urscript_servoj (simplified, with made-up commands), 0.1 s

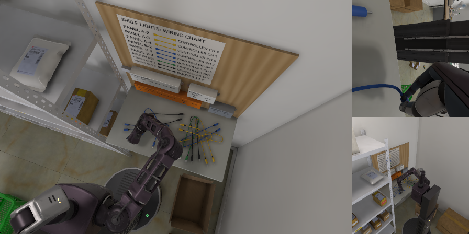R joints 95 22 -129 87 -27 63 4, 395 2 906, -3 65 -76, -98 -18 -12, 1, tips 11 29 105, 14 49 106, 5 37 55, -8 35 49, -18 34 45. Torso joints 697. Base. Camera 250 -314 1977, 31 10 -94, 31 -95 1
servoj([1.6587, 0.3782, -2.2552, 1.5248, -0.4667, 1.0942, 0.0616])
rq_move(251)
set_thumb([0.011, 0.029, 0.105])
set_index([0.014, 0.049, 0.106])
set_middle([0.005, 0.037, 0.055])
set_ring([-0.008, 0.035, 0.049])
set_little([-0.018, 0.034, 0.045])
set_torso([0.697])
set_base([0.000, 0.000, 0.0000])

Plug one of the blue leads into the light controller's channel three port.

servoj([1.7697, 0.4991, -2.2483, 1.7590, -0.5337, 0.8393, 0.2086])
rq_move(255)
set_thumb([0.012, 0.043, 0.100])
set_index([0.016, 0.036, 0.101])
set_middle([0.005, 0.037, 0.054])
set_ring([-0.008, 0.036, 0.048])
set_little([-0.018, 0.035, 0.044])
set_torso([0.699])
set_base([0.000, 0.000, 0.0002])
